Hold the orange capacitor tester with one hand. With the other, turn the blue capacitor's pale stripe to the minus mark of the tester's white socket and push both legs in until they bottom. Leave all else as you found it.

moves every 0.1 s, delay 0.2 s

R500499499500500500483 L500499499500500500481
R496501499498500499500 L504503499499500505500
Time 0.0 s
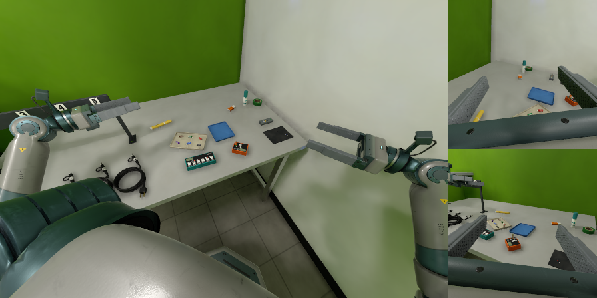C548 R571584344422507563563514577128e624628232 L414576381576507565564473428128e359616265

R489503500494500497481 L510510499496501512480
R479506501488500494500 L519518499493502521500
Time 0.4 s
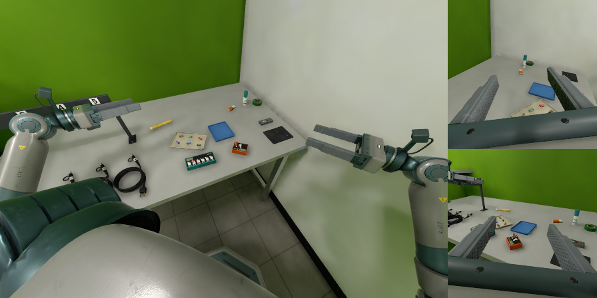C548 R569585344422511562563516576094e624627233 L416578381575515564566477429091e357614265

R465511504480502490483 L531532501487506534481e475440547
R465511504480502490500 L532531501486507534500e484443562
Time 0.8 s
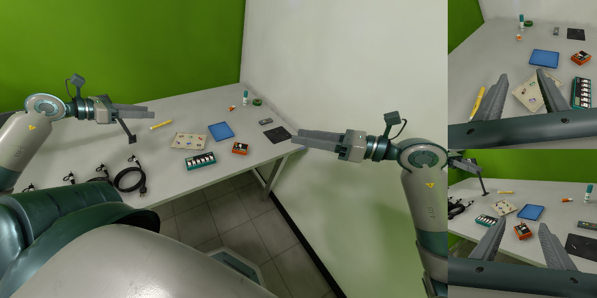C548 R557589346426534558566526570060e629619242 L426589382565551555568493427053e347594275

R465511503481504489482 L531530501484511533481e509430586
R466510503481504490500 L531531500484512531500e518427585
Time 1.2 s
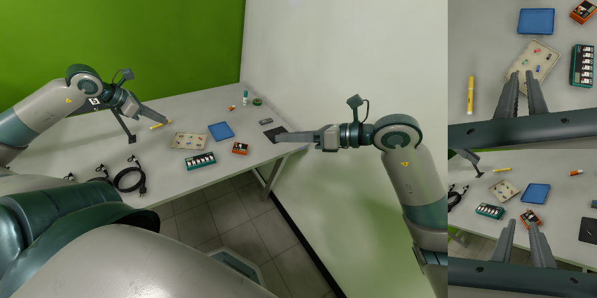C548 R544593348433555550573533560025e628610258 L438601382543583536558505419014e346573301

R470508502485505490500 L526534500485514525500e549423574
R470509502485505490500 L524536500484514523500e561430572
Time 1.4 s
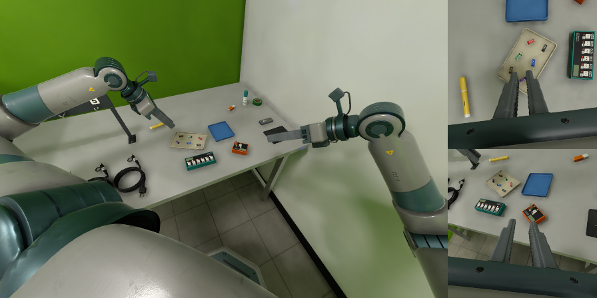C548 R539595349438564545576535555025e625605266 L443607382530592525551507414014e351560316

R474507502487504491500 L518533499485512520500e560445560
R480506501490503492500 L512527499488510515500e553459545
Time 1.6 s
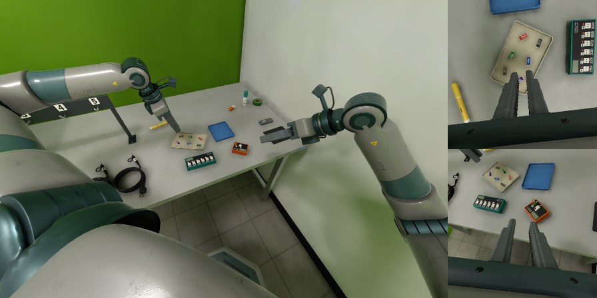C548 R533597350443572540580536549025e621601274 L448614382517598514542506409014e359547329

R488503500494502495500 L505516498493506509500e535475526
hold
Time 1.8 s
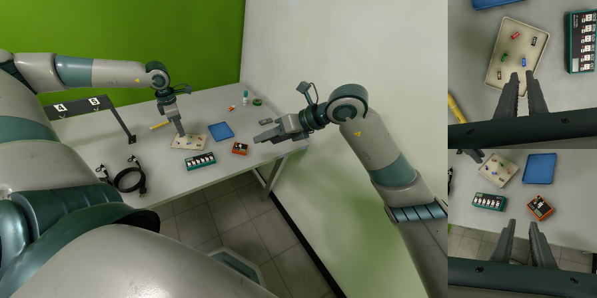C548 R528599350448578535583535544025e617597281 L451620382505600504535502406014e370535340

hold
L500498499
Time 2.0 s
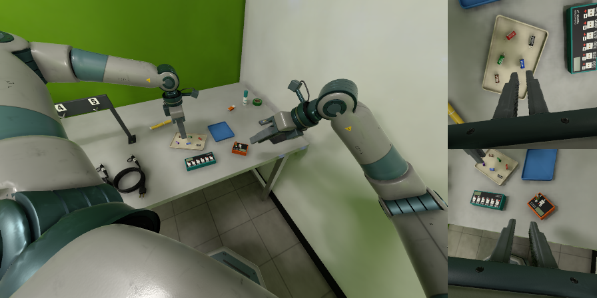C548 R526599350451581533584534542025e614594285 L451623382500600500531500405014e378530345

hold
hold
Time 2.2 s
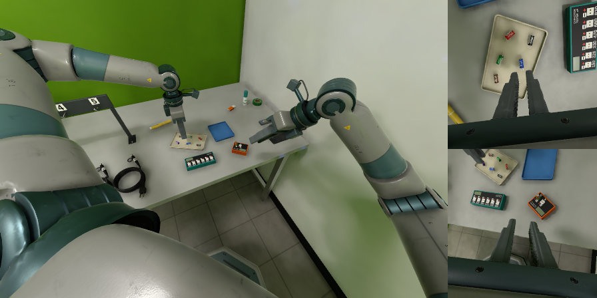C548 R526599350451581533584534542025e613594286 L451623382500600500531500405014e379529346

hold
hold
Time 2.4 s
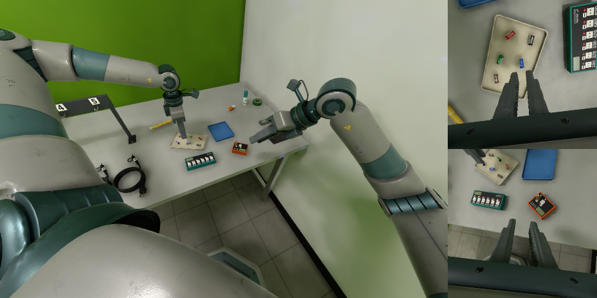C548 R526599350451581533584534542025e613594286 L451623382500600500531500405014e379529346

R501498497 L500497498
hold
hold
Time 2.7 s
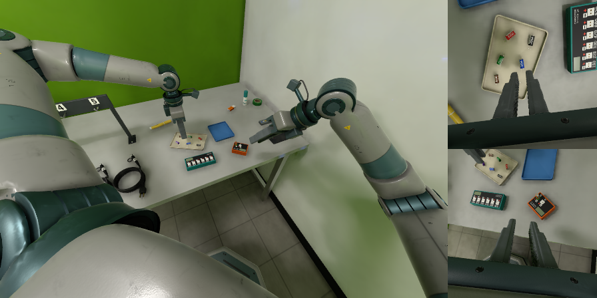C548 R526599350451581533584534542025e613594286 L451623382500600500531500405014e379529346

hold
R500499499 L500514499e507496505
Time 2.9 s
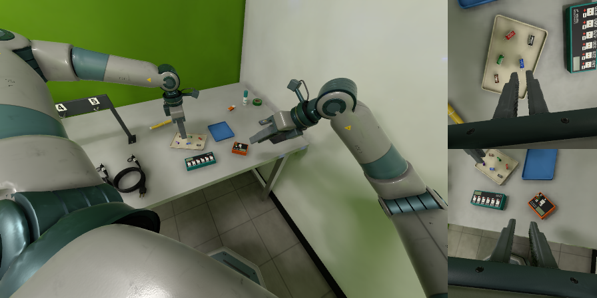C548 R526599350451581533584534542025e614594286 L451622382500600500531500405014e378529346

L500528499500501500500e510497508
L500535498e515496511
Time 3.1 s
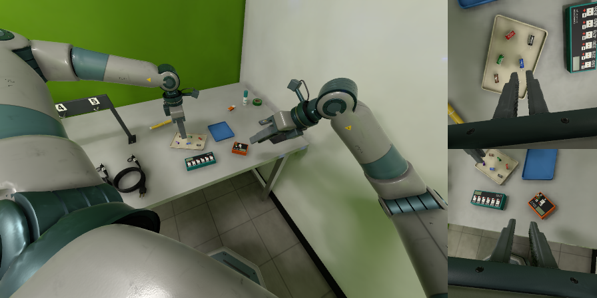C548 R526599350451581533584534542025e614594286 L451622382500600500531500405014e378529346

L500531498e516496511
L500521498e512496508
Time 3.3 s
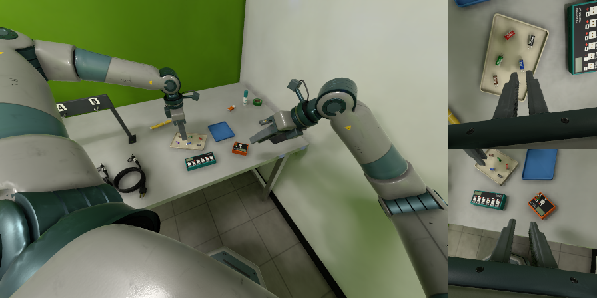C548 R526599350451581533584534542025e614594286 L451627382500600500531500405014e380528347

L500512499
hold
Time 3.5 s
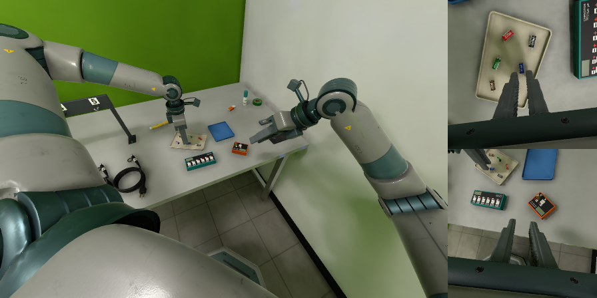C548 R526599350451581533584534542025e613594285 L451633382500600499530500405014e383528349

hold
hold
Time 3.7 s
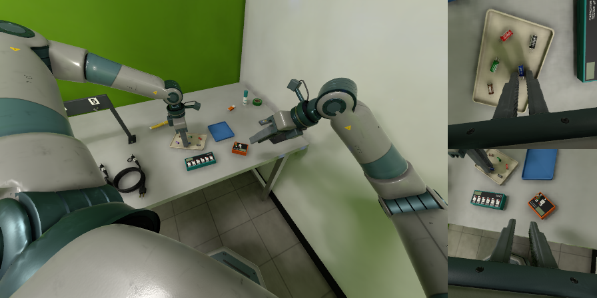C548 R526599350451581533584534542025e613593286 L451636382500600500530500405014e384527350

L501499499500500500486
hold
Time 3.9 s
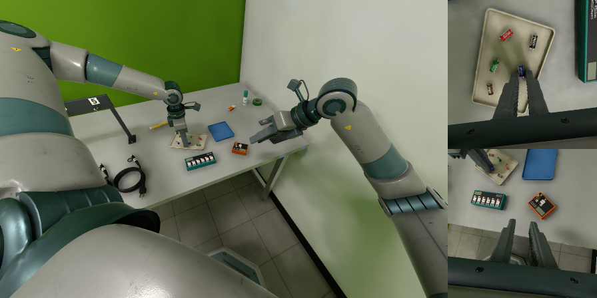C548 R526599350451581533584534542025e614593286 L451637382500600500530500405014e384527350

hold
hold
